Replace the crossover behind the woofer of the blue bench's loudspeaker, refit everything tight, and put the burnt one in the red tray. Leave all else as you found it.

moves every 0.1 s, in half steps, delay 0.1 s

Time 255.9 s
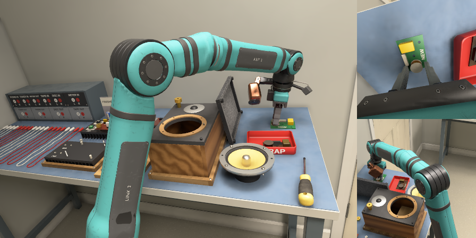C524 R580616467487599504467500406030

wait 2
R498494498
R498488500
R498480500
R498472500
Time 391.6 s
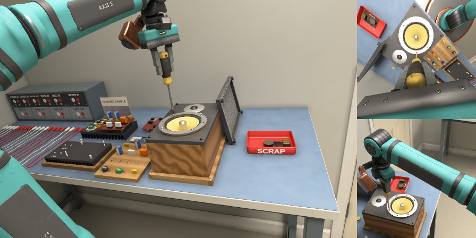C524 R485545439501600500425501434033

R498496498500338502500
R498498498500342500500
R500504498500376500500
R500510498500420500500
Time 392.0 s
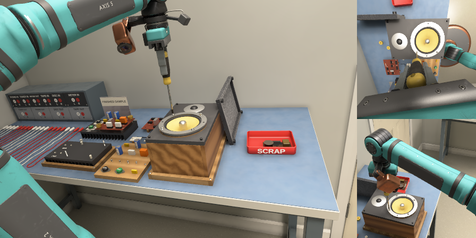C524 R484545439500600501497501400033

R500510498
hold
hold
R498502498
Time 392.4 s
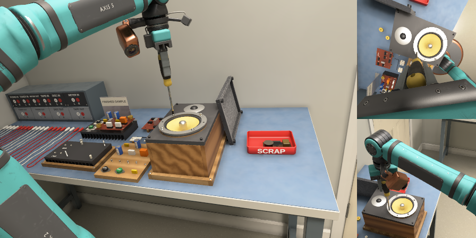C524 R485546439500600501522501402033

R498502498500500500500
hold
R498502498500504500500
R498502498500536500500
R500502498500580500500
R500502498500620500500
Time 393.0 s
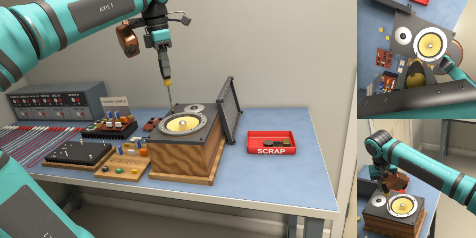C524 R484546439500600501520501402033

R500502498500644500500
R500502498500652500500
R498502498500656500500
R498502496500656500500
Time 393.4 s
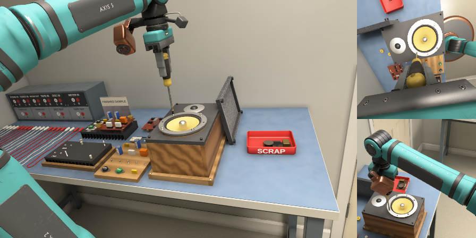C524 R485546439501600500458500409033

R498502496500658498500
R498502496500658498500
R500502498500658500500
R500502498500658500500
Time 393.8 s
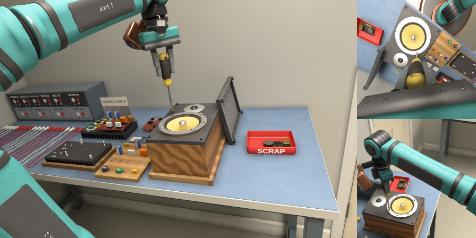C524 R484546439501600500403501476033

R500502498500658500500
R498502498500658498500
R498502496500656498500
R498502498500622498500
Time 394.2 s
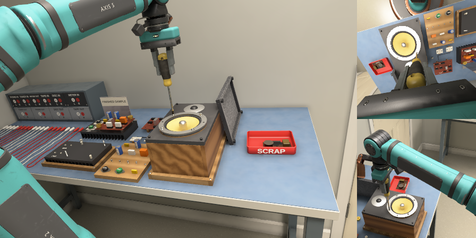C524 R485546439500600499410500544033

R500502498500580500500
R500502498
hold
hold
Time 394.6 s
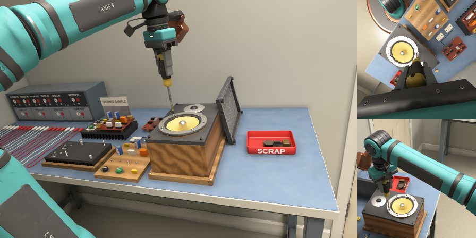C524 R484546439500600499442501582033

hold
R498502498500550500500
R498502498500596500500
R498502498500638500500
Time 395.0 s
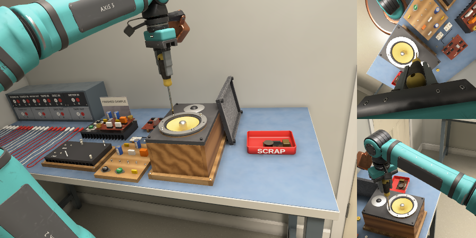C524 R484546439500600499451501587033

R498502498498648500500
R498502498498618500500
hold
hold
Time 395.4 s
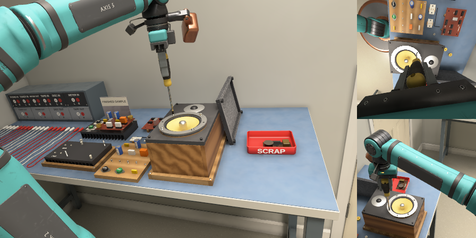C524 R484546439500600500514501599033

hold
hold
hold
R500502498500498500500
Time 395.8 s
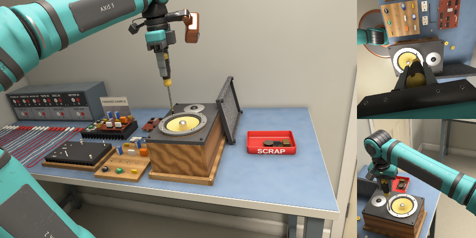C524 R484546439500600499522501598033

R500498498500490500500
R500484498500488500500
R500468498500488500500
R504452496500486500500
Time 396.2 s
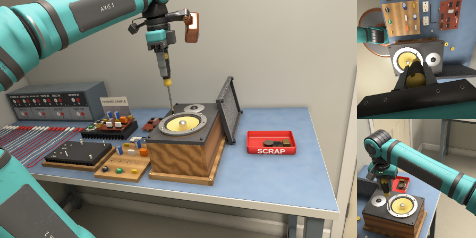C524 R484546439500600499518501598033

R510448494500474500500
R520460489500442502500
R530474489500406502500
R534486487500376502500
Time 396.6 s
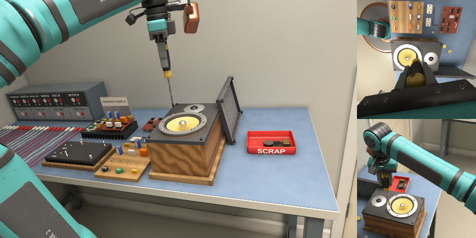C524 R487539438499600499495501600033

R534490487502358500500
R534494485502350500500
R532494487502348500500
R532496487502348500500
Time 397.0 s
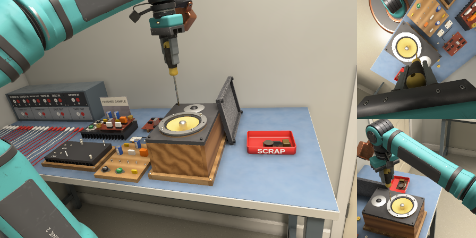C524 R492538436500600499429500570033

R530496487502348500500
R528496487502346500500
R528496487502346500500
R528496489500346500500
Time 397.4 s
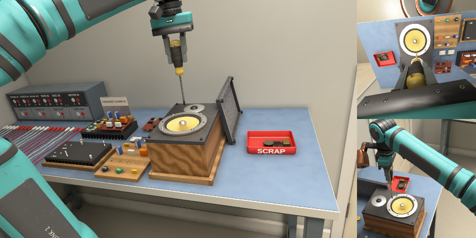C524 R496538435500600500400500510033

R530496489500348500500
R532496489500348500500
R534496487500348498500
R536496487500348498500
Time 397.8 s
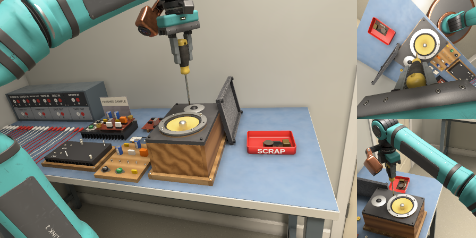C524 R500537433500600501423500437033

R536496485500360498500
R532498487500376498500
R526504489500410498500
R516510491500444498500
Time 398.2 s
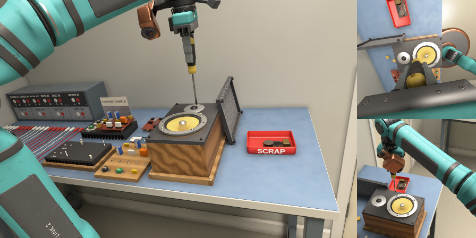C524 R506537431500600501488501401033

R508510494
R504506496500488500500
hold
hold
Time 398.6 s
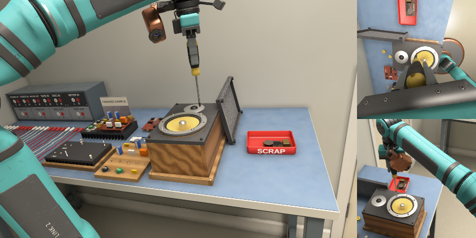C524 R507539431501600501500501400033

hold
R498498498
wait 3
R498512498
R498524500498498500500
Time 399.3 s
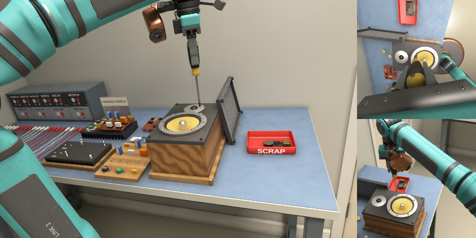C524 R507539431500600501501501400033

R498530500
R498528500
R498524498
R498518498500508498500
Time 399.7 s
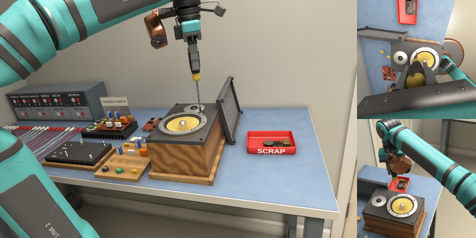C524 R507544431500600500502500400033

R498512498500546498500
R498506498500592500500
R498502498500630500500
R500500498500650500500
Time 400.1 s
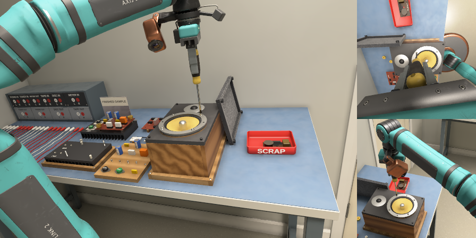C524 R507545431501600500468500405033

R500500498500658500500
R498500496500660500500
R498500496502662500500
R498500496500662498500
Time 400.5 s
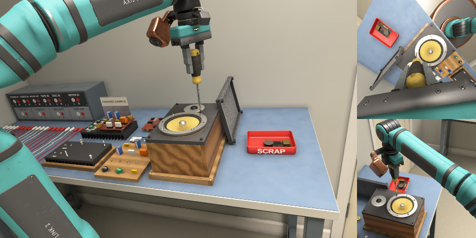C524 R507545431500600499414500448033

R498500498500634498500
R498500498500588500500
hold
R498500498500518500500
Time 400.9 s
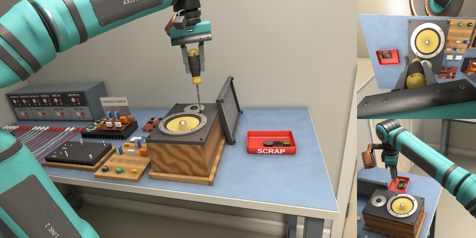C524 R507545431500600499401500511033

hold
hold
hold
R500500498500506500500
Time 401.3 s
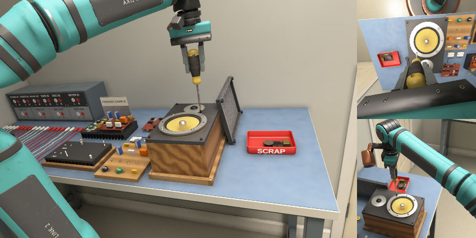C524 R507545431500600499401501516033

R500502498500544500500
R500502498500590500500
R498502498500628500500
R498502498500648498500
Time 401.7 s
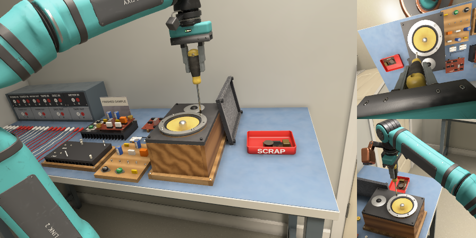C524 R507545431500600499412500547033

R498502498500656498500
R498502498500660498500
R498502498500662500500
R498502498500662500500
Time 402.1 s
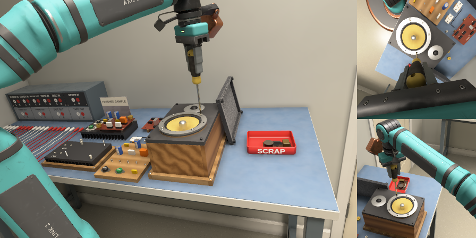C524 R507545431500600500473500596033

R498502498500662500500
R498502498500660500500
R498502498498660500500
R500502498498660500500
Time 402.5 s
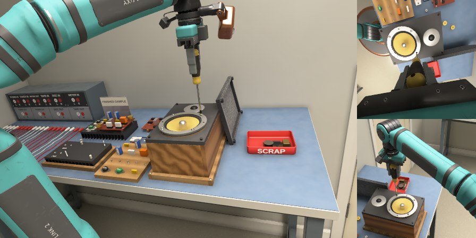C524 R507546431500600500553500585033

R500502498498662500500
R500502498500662500500
R498500498500644500500
R498494498500602500500
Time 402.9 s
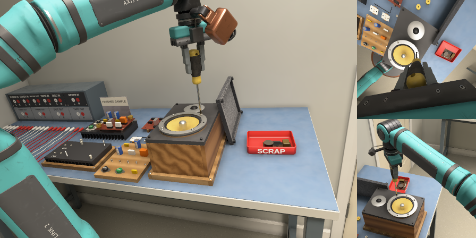C524 R507546431500600501598500520033

R500488498498540500500
R500488498498466500500
R500490498500404500500
R498494498500366502500
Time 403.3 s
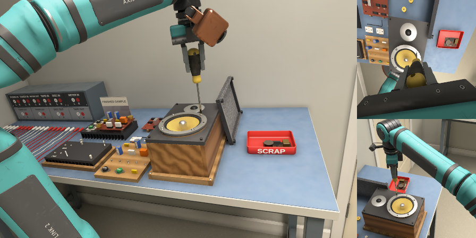C524 R507545431500600500600500509033

R498496498500348500500
R498496498500344500500
R498498498502342500500
R498498498502340500500
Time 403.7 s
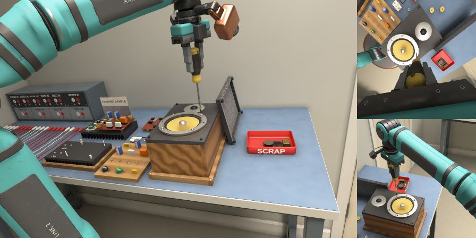C524 R507544431499600499559501581033

R498498498502338500500
R498496498502338500500
R498496498500338500500
R500496498500340500500
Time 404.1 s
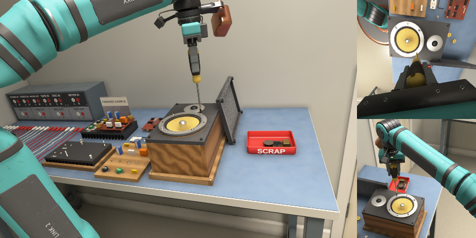C524 R507544431500600499490501600033

R500498498500340500500
R500498498500340500500
R498498498500338502500
R498498498500338502500
